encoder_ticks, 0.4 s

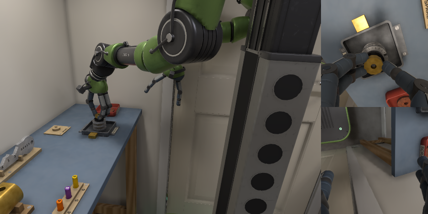R joints 0 -42 123 0 -101 0, 201 -222 112, 35 0 -94, 94 0 35, 126, tips 0 -75 146, 12 74 147, -12 74 147. L joints -42 3 80 -13 -45 -160, 434 -78 67, 0 0 -100, 88 -47 0, 20, tips 0 19 145, 12 -18 147, -12 -18 146. Torso joints 818. Base. Camera 139 626 385, 8 -93 -36, -99 -10 4
2051,1571,3449,2046,899,2042,126,0,-75,146,12,74,147,-12,74,147,1567,2084,2962,1900,1533,230,20,0,19,145,12,-18,147,-12,-18,146,818,0,0,2048

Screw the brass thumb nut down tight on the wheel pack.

2051,1571,3449,2046,899,2042,126,0,-75,146,12,74,147,-12,74,147,1561,2087,2959,1865,1522,289,25,0,22,145,12,-21,147,-12,-20,146,818,0,0,2048
